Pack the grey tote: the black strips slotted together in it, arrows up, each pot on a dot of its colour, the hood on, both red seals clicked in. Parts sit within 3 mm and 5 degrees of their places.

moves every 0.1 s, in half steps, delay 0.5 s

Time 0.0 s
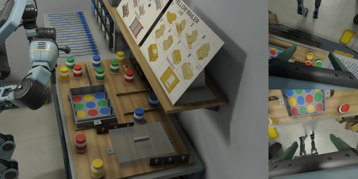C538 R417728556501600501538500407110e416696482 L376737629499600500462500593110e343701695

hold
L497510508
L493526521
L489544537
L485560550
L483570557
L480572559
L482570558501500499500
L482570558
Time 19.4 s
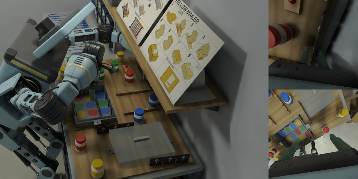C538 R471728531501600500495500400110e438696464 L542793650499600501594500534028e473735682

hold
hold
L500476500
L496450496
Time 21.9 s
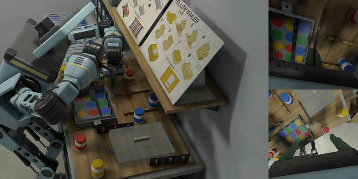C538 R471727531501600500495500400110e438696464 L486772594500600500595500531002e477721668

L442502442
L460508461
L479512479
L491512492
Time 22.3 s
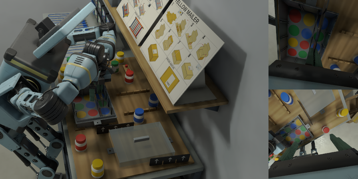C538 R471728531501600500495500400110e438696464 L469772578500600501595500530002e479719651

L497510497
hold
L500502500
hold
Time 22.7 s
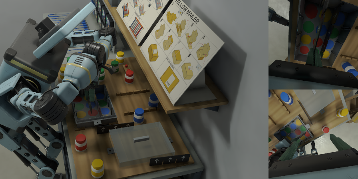C538 R471728531501600500495500400110e438696464 L458773567500600501595500530002e479719640

hold
L500502500496502499500
L500504497492502497500
L500508500489500497500
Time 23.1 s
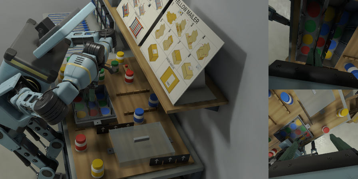C538 R471728531501600500495500400110e438696464 L457774567500600500595500530002e479720640

L500514503489500497500
L500514506
L497514506e500502506
L499514504504498501500e499498493
L500518500508498503500
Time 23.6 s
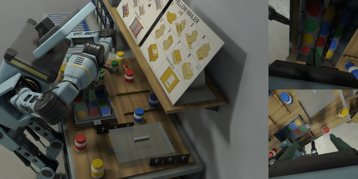C538 R471728531501600500495500400110e438696464 L457775566501600496596500529002e480721642

L499528499511500503500
L500536497510500504500
L497542497506500503500
L499544499
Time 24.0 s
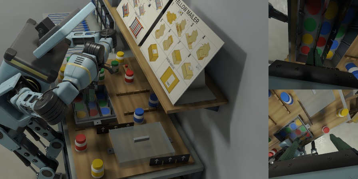C538 R471728531501600500495500400110e438696464 L457778567502600492596500529002e480722644

L499536499
L499524499
L499514499
L497510500
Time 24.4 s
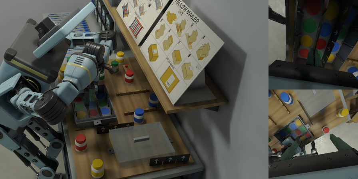C538 R471728531501600500495500400110e438696464 L458785567500600500596500529002e480726640

hold
L499504499
hold
hold
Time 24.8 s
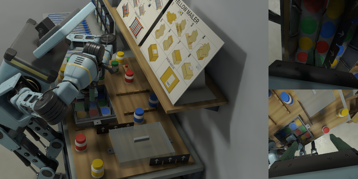C538 R471728531501600500495500400110e438696464 L458792567500600500596500529002e481729640

L500500500500500500500
hold
hold
hold
L500500500500500500516
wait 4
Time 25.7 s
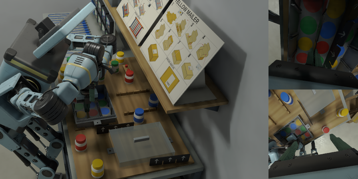C538 R471728531501600500495500400110e438696464 L458792567500600500596500529002e481729639

hold
hold
R504522504500498500460 L499476501
R511548508500494500460 L499448504
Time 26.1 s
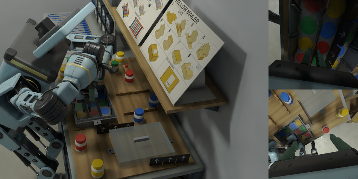C538 R471728531501600500495500400110e438696464 L458792567500600501596500529018e481729639

R518574513500488500460 L504428524
R521590515500482500460e524534501 L509422548
R523594517500478500460e525536503 L513440575
R524594518500476500460e528538506 L514464593
R524594518500476500468e530542507 L516484603
R523590517500478500500e528542508 L517496607
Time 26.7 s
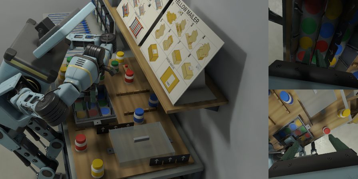C538 R473735532501600500499500400087e442700464 L457785568500600500596500529018e480724642

R518574513500486500500e521532507 L517500607
R513554510500492500500 L517502605
R509534506 L517500605
R506520503501498499500 L517500607e437508609
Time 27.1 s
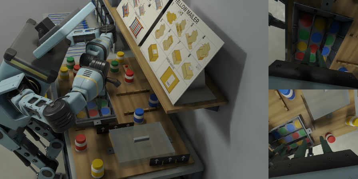C538 R478755536500600500515500401030e448708465 L460773585500600500596500529018e478720663

R501510501 L516500606
R500506500500500500500 L516500603
L514500596
L513500581
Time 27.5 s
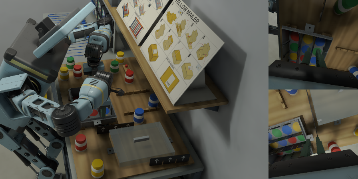C538 R481770538500600500525500403019e452714467 L464773608500600500596500529018e469723688

L510500558
L507500535
L504500516
L501500504
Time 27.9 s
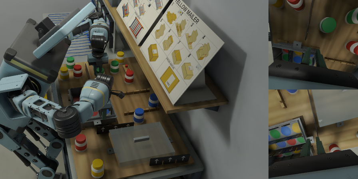C538 R482772539500600501525501403019e452715467 L467773631500600500596500529018e453726709

hold
hold
R506516489
R511534480
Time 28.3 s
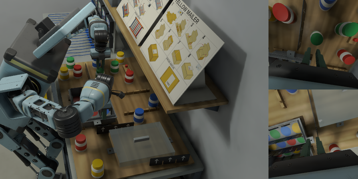C538 R482772539500600501525501403019e452715467 L469773642499600500596501529018e445728715

R510550479
R507556484
R503548492e500520494
R500534497e503508503
R499522501
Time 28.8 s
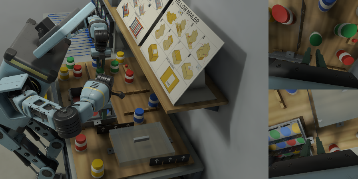C538 R483775537500600501525500403019e451717465 L469773643500600500596500529018e445728715

R499514501
hold
hold
R500498500500500500481
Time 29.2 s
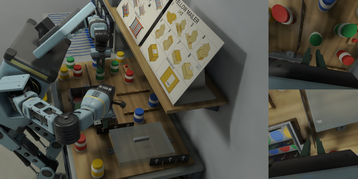C538 R484785534500600501525501403019e451722464 L469773643500600500596500529018e445728715

hold
hold
hold
hold
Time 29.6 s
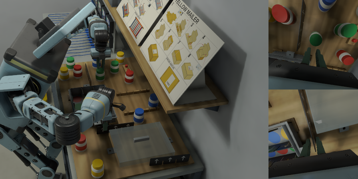C538 R484788534500600501525500403019e452723464 L469773643500600500596500529018e445728715

hold
R501476501
R499448501
R484428513
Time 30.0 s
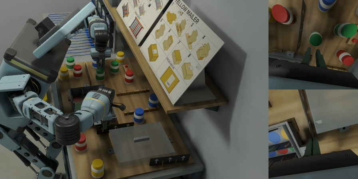C538 R484788534500600501525500403002e452722464 L469773643500600500596500529018e445728715

R468422527500498500500
R448438544500496500500e504458518
R431460555e511458531
R422478564500498500500
R421490565500496500500
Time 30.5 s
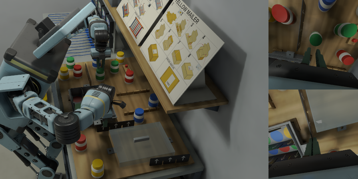C538 R484780535500600501525501403002e451718464 L469773643500600500596500529018e445728715

R428494558
R437496550
R458500534e514484534
R476504518e507490518
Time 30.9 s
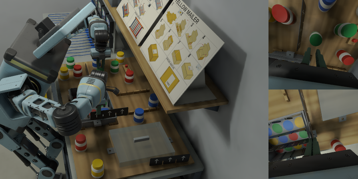C538 R471768545501600500527500404002e453710471 L469773643499600500596500529018e445728715

R489506509e506500511
R497508503e503502503
hold
R500502500
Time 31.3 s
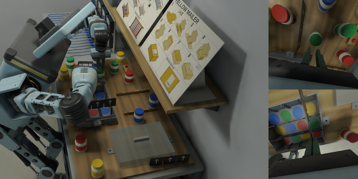C538 R456767557501600500529500404002e458706480 L469773643500600500596500529018e445728715

hold
hold
R500504500499498504500
R497506500496498510500
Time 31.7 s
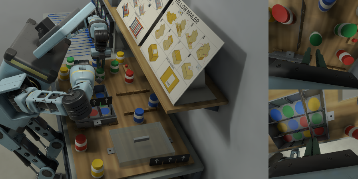C538 R454769559501600501529500404002e459706481 L469773642499600500596500529018e445728715

R499510501496500513500
R504512501497500511500
R507512501
R507512501
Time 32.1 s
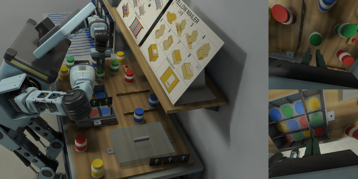C538 R454769559499600500529500404002e459706482 L469773643500600500596500529018e445728715

R501516501500500494500
R497520500503500489500
R496528499504500487500
R496536499504500490500e503512497
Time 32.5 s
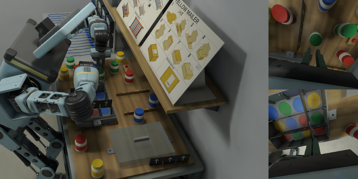C538 R454771559492600498529500404002e461709483 L469773643500600500596500529018e445728715

R496542499e506514503
R497544500
R500536500
R500524500
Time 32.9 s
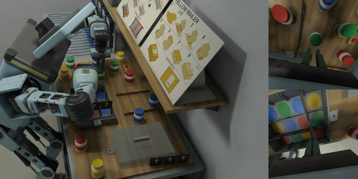C538 R454776559498600499529500404002e461710483 L469773643500600500596500529018e445728715

R500516500
R500510500
R500506500
hold
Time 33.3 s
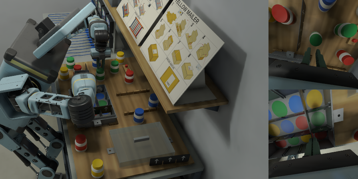C538 R454785559500600500529500404002e463714483 L469773643500600500596500529018e445728715

hold
R500500500
hold
hold
hold
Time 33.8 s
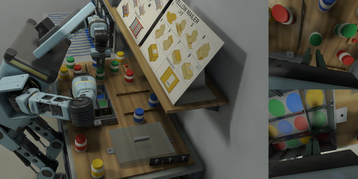C538 R454787559500600500529500404002e464716484 L469773643499600500596500529018e445728715

R500500500500500500516
hold
hold
hold
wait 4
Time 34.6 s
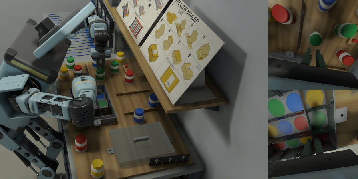C538 R454787559500600500529500404018e464716484 L469773643500600500596500529018e445728715

R500484500
R500464500
R500446500
R500438500
R500446500
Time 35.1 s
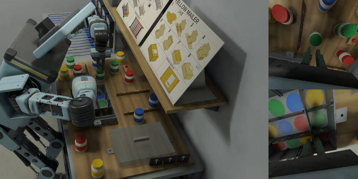C538 R454787559500600500529500404018e464716484 L469773643500600500596500529018e445728715

R500464500e489474497
R500482500e493482499
Re499496499
R500500500
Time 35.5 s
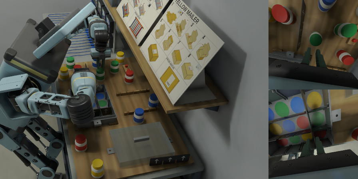C538 R454776559500600500529500404018e461710482 L469773643500600500596500529018e445728715

hold
hold
B499498506
B497495517
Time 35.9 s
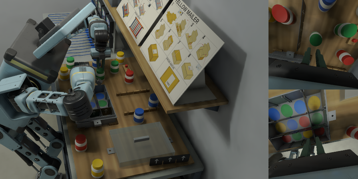C538 R454771559500600500529500404018e460707482 L469773643500600500596500529018e445728715

L499500499 B495491530
B493487542
B492484552
B491482560
B489480567
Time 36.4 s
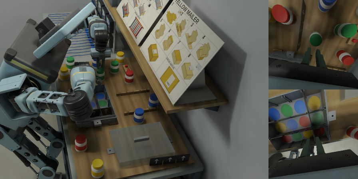C538 R454771559500600500531500405018e461707483 L468773643499600500595500531018e442728715

B489478572
B489477575
B488477576
B488478574
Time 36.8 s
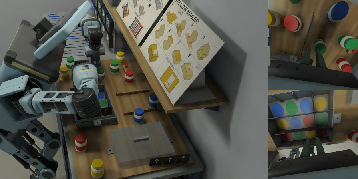C538 R453771564500600500543500410018e472707490 L456773649500600500590500543018e418728717

B489478572
B490480566
B491482559
B492485550
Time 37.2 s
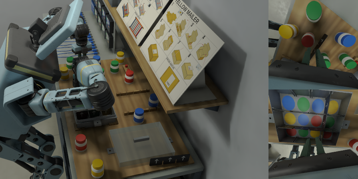C538 R451771572500600500562500422018e486707504 L435773655500600500578500562018e382728713

B494488540
B496492529
B497495516
hold
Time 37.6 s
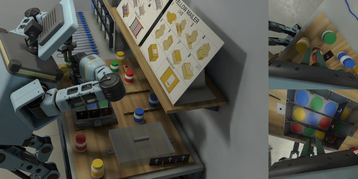C538 R447771578500600500577500436018e495707519 L414773656500600500564500577018e351728702

hold
hold
hold
hold
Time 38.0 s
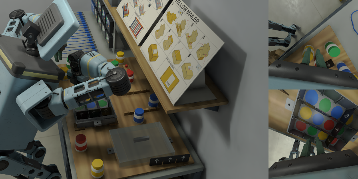C538 R444771581500600500584500445018e499707526 L403773655500600500555500584018e338728695

R517498480 L525500494500506500510
R537496460 L549500490500514500500
R556496440 L564502487500524500500
R568496429e509520377 L565502488500534500500
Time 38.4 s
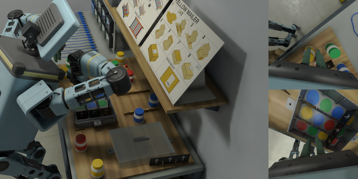C538 R444771581500600500584500446018e498707526 L403773655499600500554500584018e338728695

R570494423e498524368 L562500488500536500500
R572494422e488530367 L562500488500536500500
R570494423500500500500e477536376 L562502488500538500500
R573494423e467538380 L562502488500538500500
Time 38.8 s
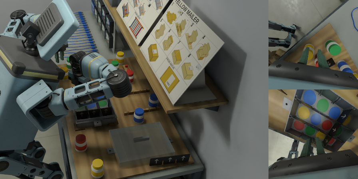C538 R450771576500600501584500446018e501710514 L409773654499600500560500580028e348728695

R572496425 L562500488501536499500
R570498426 L562500488501536499500
R565502432 L559500488500530500500
R554508443 L552500490499522499500
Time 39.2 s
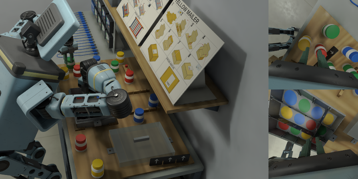C538 R465769559500600501584501446018e498716485 L423773652499600500580501560028e362728694

R535512462 L540502494500514497500
R520514480 L525502497
L513500499500500500500
L507500499
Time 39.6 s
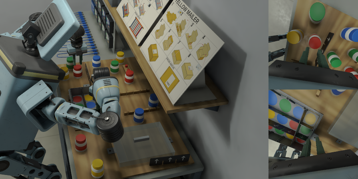C538 R481769542500600501584501446018e489725463 L437774649499600500593501536028e375728690

R500500500
hold
hold
hold
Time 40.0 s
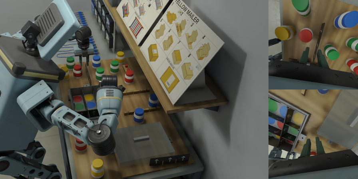C538 R488771535500600501584500446018e485729458 L445774648500600500596500528028e380729688

L511520506e506500497
L523544508
L521560507
L513566504
L503560503
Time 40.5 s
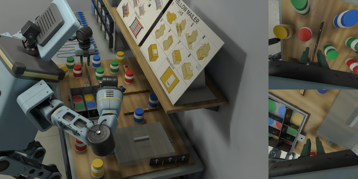C538 R488771535500600501584500446018e485729458 L445774648499600500596500528028e381729687

L500546500
L500528500
L500516500
L500508500
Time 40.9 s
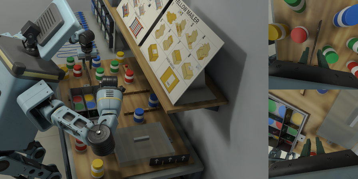C538 R488771535500600501584500445018e485729458 L449784649499600500596501528028e383734687

hold
hold
L500498500500498500472
hold
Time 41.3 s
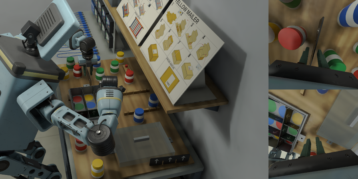C538 R488771535500600501584500446018e485729458 L449793649499600500596501528028e383738687

L500500500500500500500
hold
hold
hold
